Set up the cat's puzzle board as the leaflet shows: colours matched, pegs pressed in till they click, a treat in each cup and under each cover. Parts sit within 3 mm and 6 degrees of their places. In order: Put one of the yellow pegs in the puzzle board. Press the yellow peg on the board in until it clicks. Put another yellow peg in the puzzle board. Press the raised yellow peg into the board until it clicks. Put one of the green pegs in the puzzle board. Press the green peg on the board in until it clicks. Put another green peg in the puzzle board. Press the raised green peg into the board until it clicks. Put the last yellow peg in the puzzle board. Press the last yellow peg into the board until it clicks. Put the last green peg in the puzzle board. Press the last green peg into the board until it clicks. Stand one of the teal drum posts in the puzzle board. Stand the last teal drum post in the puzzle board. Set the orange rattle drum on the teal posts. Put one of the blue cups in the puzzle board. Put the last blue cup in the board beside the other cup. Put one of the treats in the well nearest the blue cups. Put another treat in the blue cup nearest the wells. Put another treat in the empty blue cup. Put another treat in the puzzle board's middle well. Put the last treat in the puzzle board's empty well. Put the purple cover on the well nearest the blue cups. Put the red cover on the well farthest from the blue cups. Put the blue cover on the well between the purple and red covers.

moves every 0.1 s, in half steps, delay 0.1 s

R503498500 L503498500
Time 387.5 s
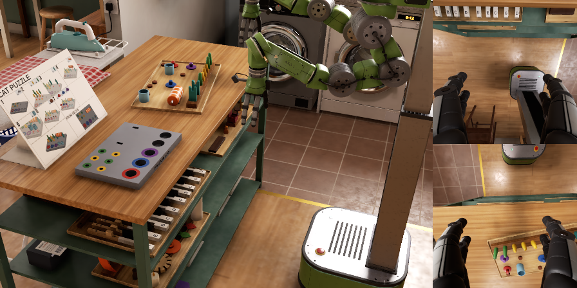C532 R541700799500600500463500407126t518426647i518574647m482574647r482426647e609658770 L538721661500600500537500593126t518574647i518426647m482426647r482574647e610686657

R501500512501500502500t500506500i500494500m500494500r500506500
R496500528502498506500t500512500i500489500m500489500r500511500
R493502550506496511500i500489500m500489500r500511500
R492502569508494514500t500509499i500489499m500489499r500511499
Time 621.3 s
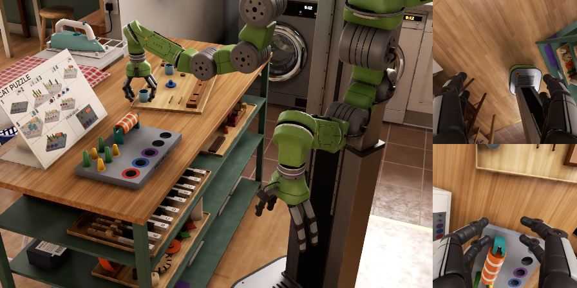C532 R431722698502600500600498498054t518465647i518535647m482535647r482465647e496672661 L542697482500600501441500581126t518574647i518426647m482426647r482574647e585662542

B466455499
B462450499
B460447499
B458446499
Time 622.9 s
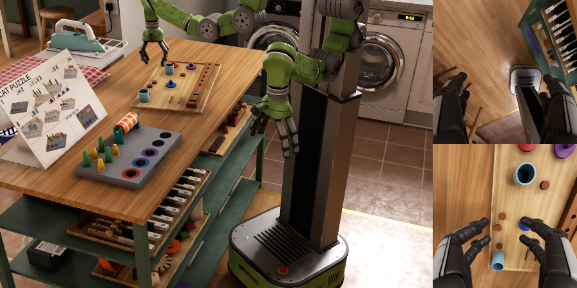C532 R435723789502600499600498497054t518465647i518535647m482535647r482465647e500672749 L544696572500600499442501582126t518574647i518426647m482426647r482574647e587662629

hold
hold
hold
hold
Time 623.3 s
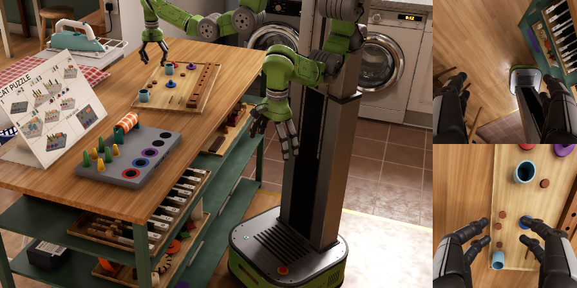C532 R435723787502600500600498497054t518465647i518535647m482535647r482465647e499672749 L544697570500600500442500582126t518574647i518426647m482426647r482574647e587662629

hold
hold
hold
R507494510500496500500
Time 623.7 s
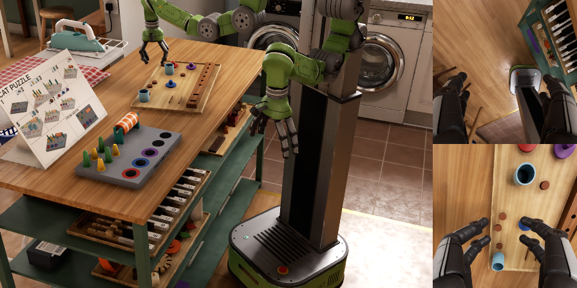C532 R435723788502600499600498497054t518465647i518535647m482535647r482465647e499672749 L544696572500600500442500582126t518574647i518426647m482426647r482574647e587662629

R514492525500490500500
R520500543501484502500
R527510555501478502500
R533520563498474501500
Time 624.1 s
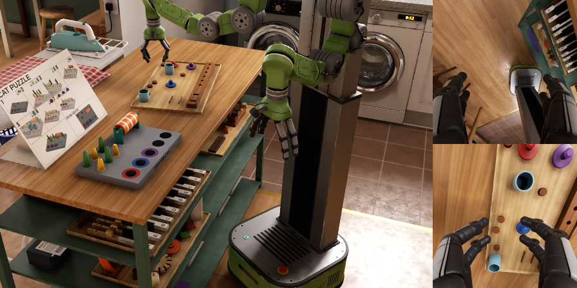C532 R437723793502600500600498504054t518465647i518535647m482535647r482465647e500671751 L544697571500600500442500582126t518574647i518426647m482426647r482574647e587662629

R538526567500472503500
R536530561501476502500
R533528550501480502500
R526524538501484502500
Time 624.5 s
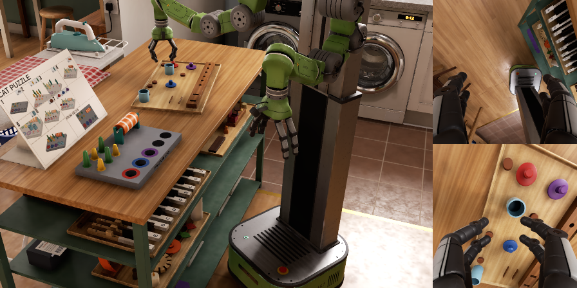C532 R444728806501600500597499522054t518465647i518535647m482535647r482465647e502672757 L544696571500600500442500582126t518574647i518426647m482426647r482574647e587662629

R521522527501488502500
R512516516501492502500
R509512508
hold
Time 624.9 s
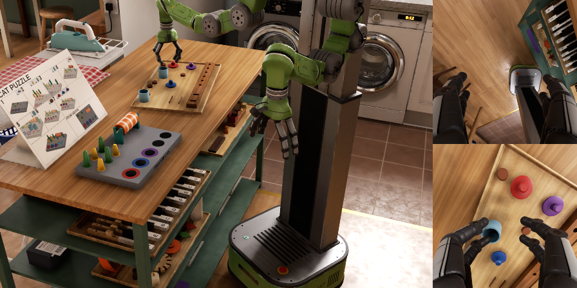C532 R448733812500600500595500531054t518465647i518535647m482535647r482465647e504672760 L544696571500600500442500582126t518574647i518426647m482426647r482574647e587662629

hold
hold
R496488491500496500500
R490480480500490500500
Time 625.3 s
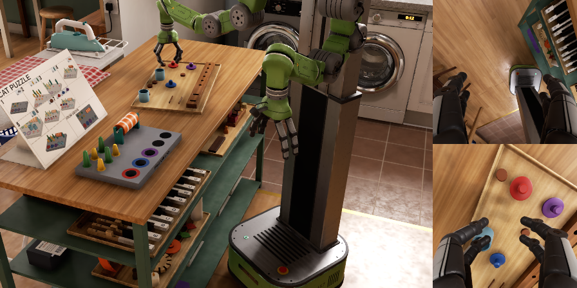C532 R448734813500600500595500532054t518465647i518535647m482535647r482465647e504673760 L544696571500600500442500582126t518574647i518426647m482426647r482574647e587662629

R480484467500484500500
R476494458500480500500
R477504460500482500500
R484512469500486500500
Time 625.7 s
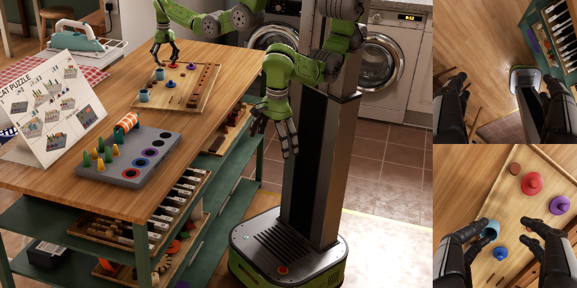C532 R444732807500600500591500541054t518465647i518535647m482535647r482465647e503672757 L544696571500600500442500582126t518574647i518426647m482426647r482574647e587662629

R492514483500492500500
R497510492
R500506497
hold
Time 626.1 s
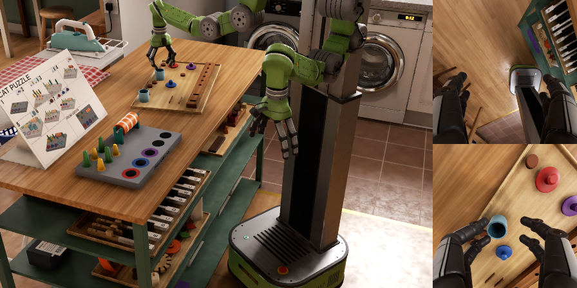C532 R441735802500600500588499547054t518465647i518535647m482535647r482465647e502673755 L544696571500600500442500582126t518574647i518426647m482426647r482574647e587662629

hold
hold
R495494486500498500500
R487492477
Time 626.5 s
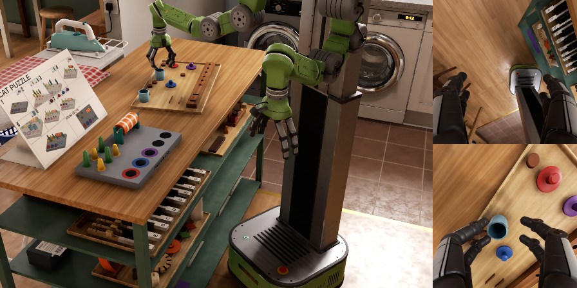C532 R441735802500600500588500547054t518465647i518535647m482535647r482465647e502673755 L544696571500600500442500582126t518574647i518426647m482426647r482574647e587662629

R491496479
R498504487
hold
R503502498
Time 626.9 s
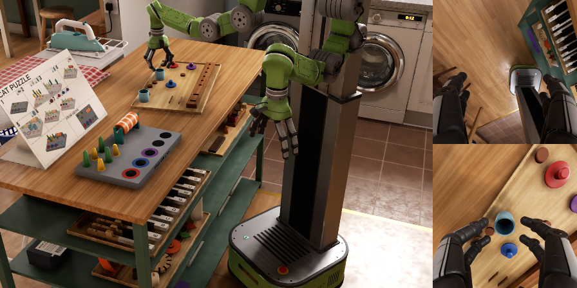C532 R438735798501600500588499548054t518465647i518535647m482535647r482465647e501674753 L544696571500600500442500582126t518574647i518426647m482426647r482574647e587662629

hold
hold
hold
R502506499500500503500t500505500i500495500m500495500r500505500
R503516500500502503500
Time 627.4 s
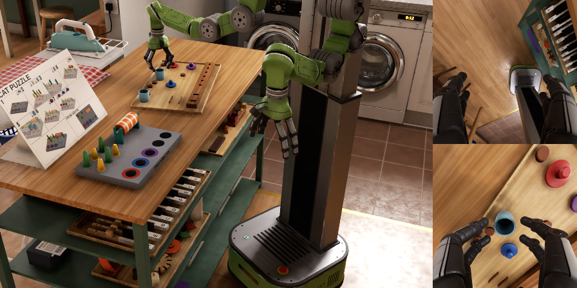C532 R438736798500600500588500548053t518465647i518535647m482534647r482466647e501674753 L544696571500600500442500582126t518574647i518426647m482426647r482574647e587662629

R504524499t500506500i500495500m500495500r500505500
R503524500t500506500i500495500m500495500r500505500
R503522500t500506500i500495500m500495500r500505500
R503514500t500506500i500494500m500495500r500505500
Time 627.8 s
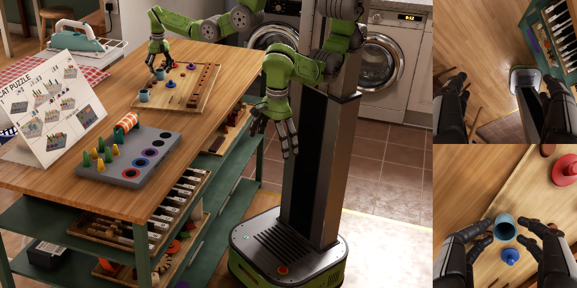C532 R439741798500600500588500547041t518472647i518529647m482529647r482471647e501675753 L544696571500600500442500582126t518574647i518426647m482426647r482574647e587662629

R503506500t500506500i500494500m500495500r500505500
R502500499t500506500i500494500m500495500r500505500
Rt500506500i500494500m500495500r500505500
Rt500503500i500494500m500498500r500505500
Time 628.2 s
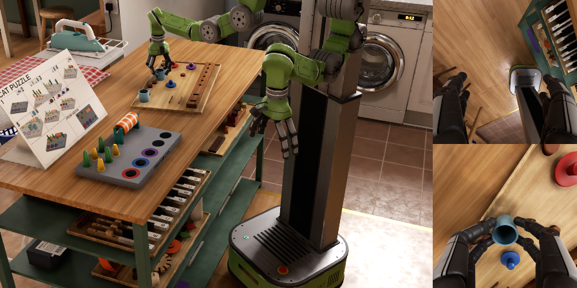C532 R439742798499600500588500547027t518479647i518522647m482524647r482477647e501676753 L544696571500600500442500582126t518574647i518426647m482426647r482574647e587662629

Rt500500499i500499500m500500499r500506500
Rt500509497i500489496m500488496r500510497
Rt500522491i500472487m500470487r500527488
Rt500530484i500459476m500458477r500539477
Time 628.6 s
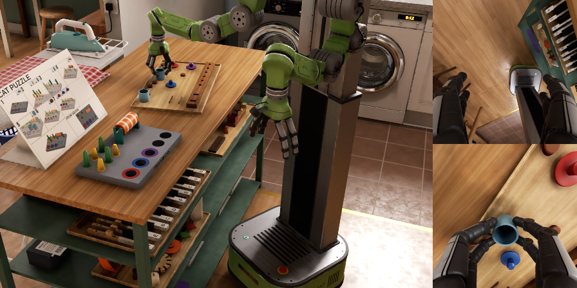C532 R439742798499600500588501547023t519481647i518521647m482522646r482480647e501676753 L544696571500600500442500582126t518574647i518426647m482426647r482574647e587662629

R503494500t500524489i500466483m500466484r500532483
R503488500m500468485
R503482500t499522490
R503478500
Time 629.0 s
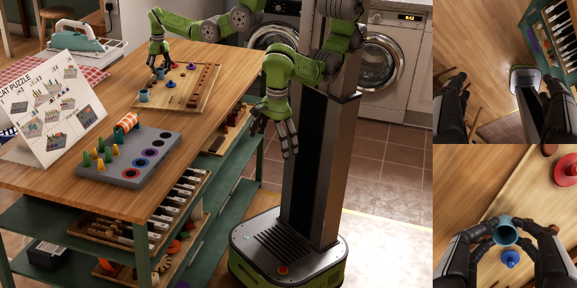C532 R438741798499600500588501547019t520484646i518519646m482520646r482481646e502676753 L544696571500600500442500582126t518574647i518426647m482426647r482574647e587662629

R504474499
R503474498
R502482499
hold
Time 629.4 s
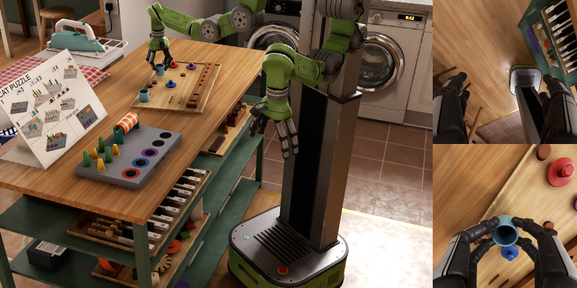C532 R439736798499600500588501547019t520484646i518519646m482520646r482481646e502675753 L544696571500600500442500582126t518574647i518426647m482426647r482574647e587662629

R503498500
hold
hold
hold
R502478499
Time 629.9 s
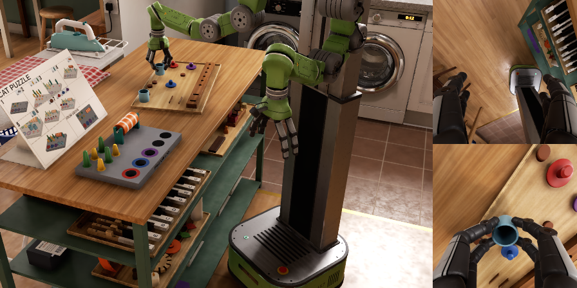C532 R439736798499600500588501547019t520484646i518519646m482520646r482481646e502674753 L544696571500600500442500582126t518574647i518426647m482426647r482574647e587662629

R499454496
R494432489501496502500t498523489i501465482m501466483r501533483
R489422478504494505500t498526486i501461478m501462479r501537479
R478416461504492509500t498529484i501458474m501458475r501541475
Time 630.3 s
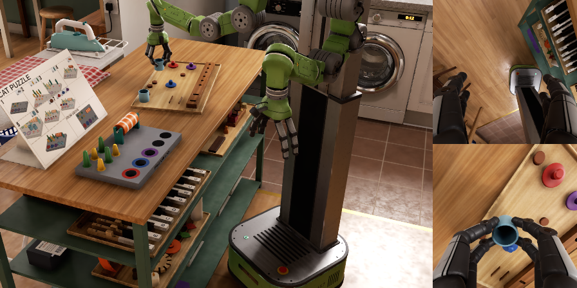C532 R438728797499600501588501548019t520484646i518519646m482520646r482481646e501672752 L544696571500600500442500582126t518574647i518426647m482426647r482574647e587662629

R469416446506488511500t498530483i501457472m501457474r501542473
R464426429507484512500i501457473m501457474r501542474
R460440417508482514500i501457473m501457474r501542474
R461454409505482514500
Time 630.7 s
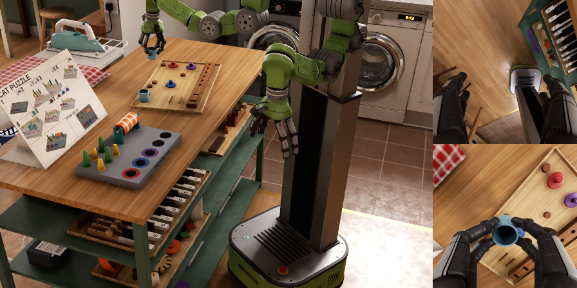C532 R431712787491599505583505556018t519484645i518519646m482520646r482482646e502670747 L544696571500600500442500582126t518574647i518426647m482426647r482574647e587662629

R463462405502480513500
R469470400502480513500t498527486i501460477m501460478r501538478
R474476397503480510500t498526487i501461478m501462479r501537479
R480484395502478509500t498527486i501460477m501460478r501538478
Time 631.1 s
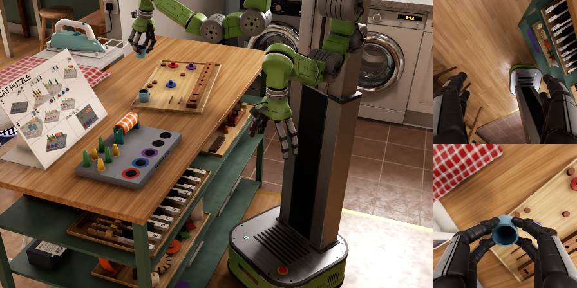C532 R423704767480598507574510567019t519484645i518519646m482520646r482482646e503671738 L544696571500600500442500582126t518574647i518426647m482426647r482574647e587662629

R485488394499478508500t498522490i501467483m501467484r501532484
R491494392498478507500t498524488i501464480m501464481r501535481
R495496391498478507500t498521490i502468483m502468484r502531484
R503502392498478504500t498524488i501464480m501464481r501535481
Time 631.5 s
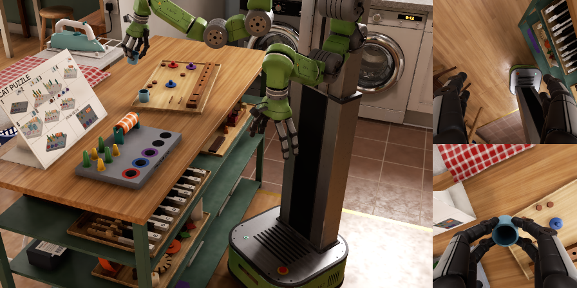C532 R418701744474596504562513578019t519484646i518519646m482520646r482481646e504672730 L544696571500600500442500582126t518574647i518426647m482426647r482574647e587662629

R509504393498480501500t498521490i502468483m502468484r502531484
R516508392498480501500t498525488i502464480m502464481r502535481
R520510394497478500500t498521490i502468483m502468484r502531484
R527516397498478497500t499525488i502464480m502464481r502535481
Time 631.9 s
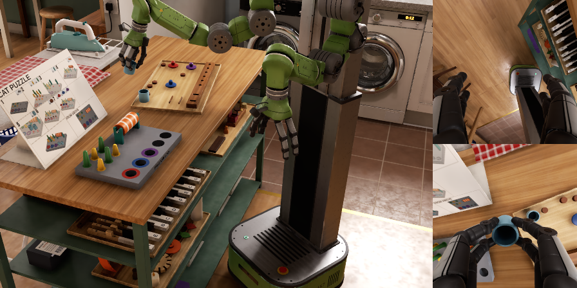C532 R419702721471596500549515586019t519484646i518519646m482520646r482481646e507674723 L544696571500600500442500582126t518574647i518426647m482426647r482574647e587662629

R533518397498478497500t499524488i502465481m502465482r502534482
R538522401498478494500t498523489i502466482m502466483r502533483
R545524403500478493500t498522490i502467483m502467484r502532484
R551528409500478490500t498524488i502464480m502464481r502535481
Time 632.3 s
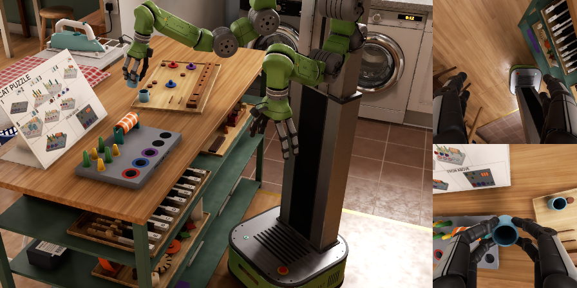C532 R425706699474597495535514593019t519484646i518519646m482520646r482481646e511676718 L544696571500600500442500582126t518574647i518426647m482426647r482574647e587662629

R555530410502478489500i502465481m502465483r502534482
R558534418503478488500t498523489i502466482m502466483r502533483
R564538422505480486500t498522490i502467483m502467484r502532484
R568544428505480484500t498524488i502464480m502464481r502535481
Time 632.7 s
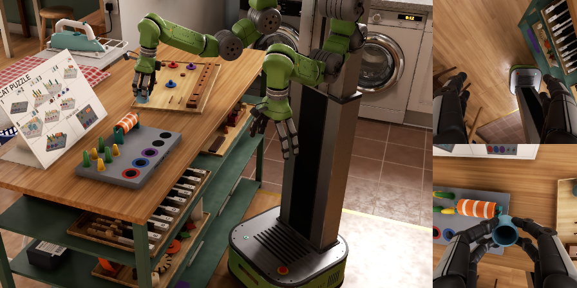C532 R436713680483598494521510597019t519484646i518519646m482520646r482481646e514677713 L544696571500600500442500582126t518574647i518426647m482426647r482574647e587662629

R570548437505480484500i502465481m502465483r502534482
R564550449506482485500i502464480m502464481r502535481
R554552462508486487500i502465481m502465483r502534482
R537548477506490491500i502464480m502464481r502535481
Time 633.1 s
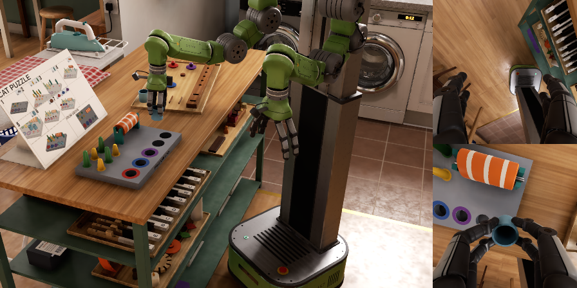C532 R451723666495600497508503600019t519483646i518519646m482520646r482481646e517679709 L544697571500600500442500582126t518574647i518426647m482426647r482574647e587662629

R523542487502494493500t498527486i502460476m502460478r502539477
R514532495i502461477m502461479r502538478
R506520498t498521490i502468483m502468485r502531484
R503508500i502468483m502468484r502531484
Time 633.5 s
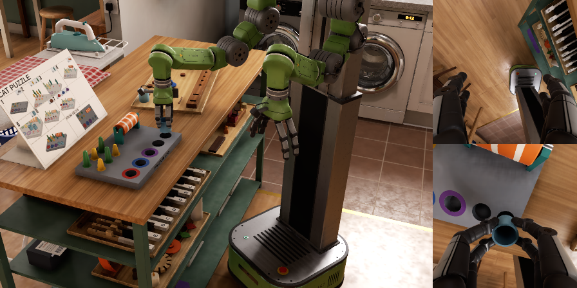C532 R457733662500600500503500600019t519484646i518519646m482520646r482482646e518681707 L544697571500600500442500582126t518574647i518426647m482426647r482574647e587662629

Ri502468483m502468484r502531484
Ri502467483m502468485r502531484
Ri502467483m502468485r502531484
Ri502467483m502468485r502531484
Ri502468483m502468485r502531484
Ri502467483m502468485r502531484
Ri502467483m502468485r502531484
R501500504i502467483m502468485r502531484
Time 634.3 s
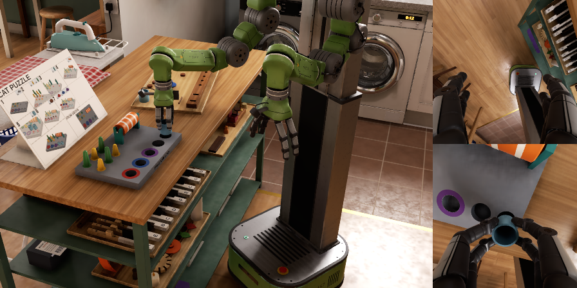C532 R457734662500600500503500600019t519483646i518519646m482520646r482481646e518681708 L544697571500600500442500582126t518574647i518426647m482426647r482574647e587662629

Ri502467483m502468485r502531484
Ri502467483m502468485r502531484
Ri502467483m502468485r502531484
Ri502467483m502468485r502531484
Ri502467483m502468485r502531484
R500502503i502467483m502468485r502531484
R497510502i502467483m503468485r502531484
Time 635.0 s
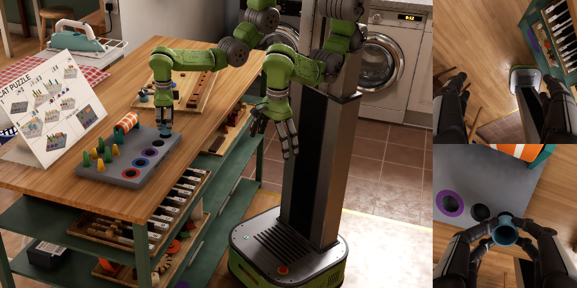C532 R457734662500600500503500600019t519483646i518519646m482520646r482481646e518682708 L544697571500600500442500582126t518574647i518426647m482426647r482574647e587662629

R497512502i502467483m503468485r503531484
R498510501i503467483m503468485r503531484
R501510502i503467483m503468485r503531484
R503512500i503467483m503468485r503531484
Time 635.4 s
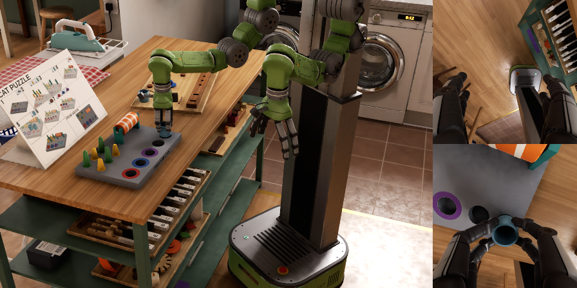C532 R456737662500600500503500600019t519483646i518519646m482520646r482481646e518682708 L544696571500600500442500582126t518574647i518426647m482426647r482574647e587662629

R501512502i503467483m503468485r503531484
R501514502500500503500i503467483m503468485r503531484
R502516503i503467483m503468485r503531484
R501516502i503467483m503468485r503531484
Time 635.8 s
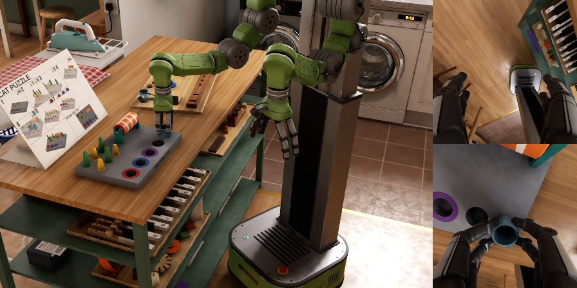C532 R456740662499600500503500600019t519483646i518519646m482520646r482481646e519684708 L544696571500600500442500582126t518574647i518426647m482426647r482574647e587662629

R501512502i503467483m503468485r503531484
Ri503467483m503468485r503531484
Ri503467483m503468485r503531484
Ri503467483m503468485r503531484
Ri503467483m503468485r503531484
Rt499511496i502482493m502483494r502517493
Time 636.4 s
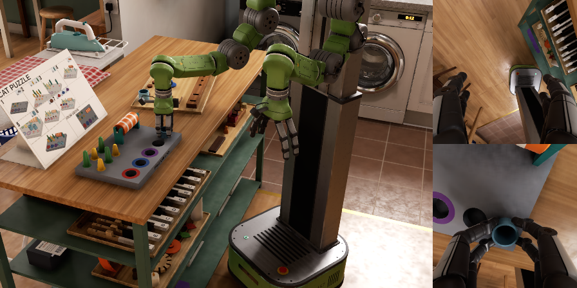C532 R456742662499600500503500600023t519482646i518521646m482522646r482480646e519684708 L544696571500600500442500582126t518574647i518426647m482426647r482574647e587662629

Rt500501500i500499500m500499500r500501500
Rt500499500i500501500m500501500r500499500
R501500502t500499500i500501500m500501500r500499500
Rt500498500i500501500m500501500r500499500
Rt500498500i500502500m500502500r500498500
Rt499490500i500509500m500509500r500491500
Rt499482500i500516500m500517500r500484500
Rt499485500m500514500
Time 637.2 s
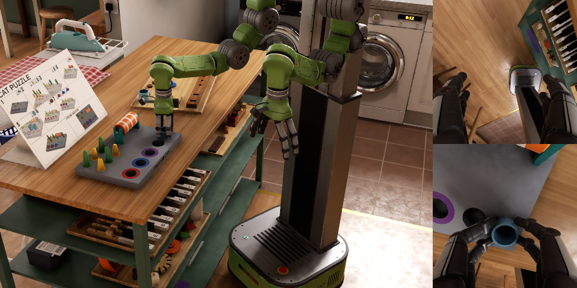C532 R456742662499600500503500600041t519472647i518528647m482530646r482472646e519684708 L544697571500600500442500582126t518574647i518426647m482426647r482574647e587662629

Rt500493500i500507500m500506500r500493500
hold
Rt500501500i500499500m500498500
hold
R501498502
hold
R501496502
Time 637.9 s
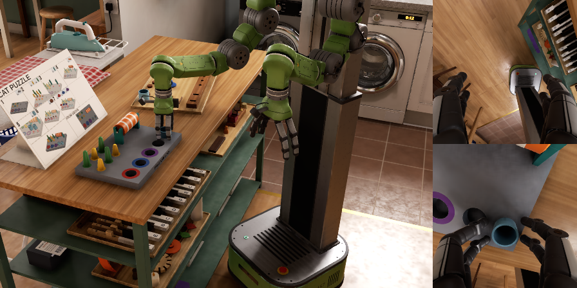C532 R456742662499600500503500600055t518465647i518535647m482536646r482465646e519684708 L544696571500600500442500582126t518574647i518426647m482426647r482574647e587662629

hold
R501496502
R501492502
R501482502
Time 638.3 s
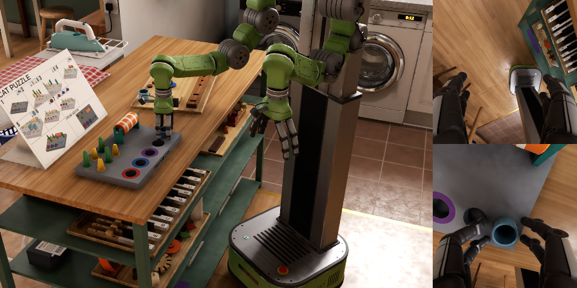C532 R456741662499600500503500600055t518465647i518535647m482535646r482465646e519684708 L544696571500600500442500582126t518574647i518426647m482426647r482574647e587662629

R501474502
R501466502
R494452502
R480436503500502500500
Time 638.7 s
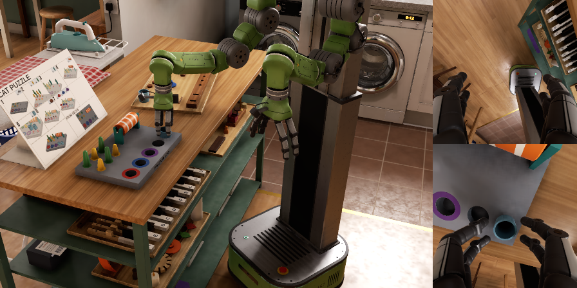C532 R456737662499600500503500600055t518465647i518535647m482535646r482465646e519683708 L544697571500600500442500582126t518574647i518426647m482426647r482574647e587662629

R454432509502508499500
R426436518502514499500
R407448530500516500500
R403460544500518500500
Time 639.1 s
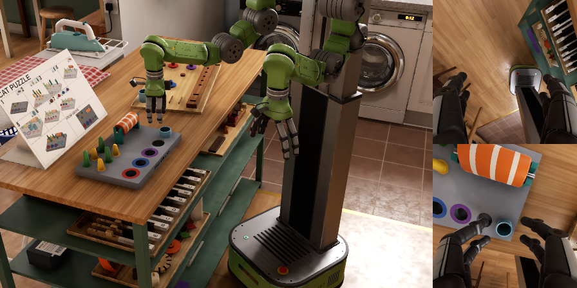C532 R447723664499600500508500600055t518465647i518535647m482535646r482465646e511676705 L544696571500600500442500582126t518574647i518426647m482426647r482574647e587662629

R409470559500520500500
R417476573500522500500
R427484586500522500500
R436488594500522503500
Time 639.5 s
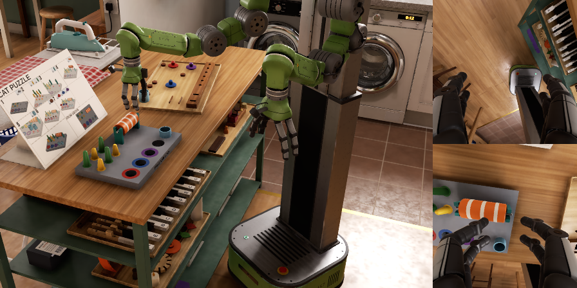C532 R427717676500600500522500597055t518465647i518535647m482535646r482465646e497669706 L544697571500600500442500582126t518574647i518426647m482426647r482574647e587662629

R448492600500522503500
R460496606501522502500
R472500609501522502500
R483504613501522502500
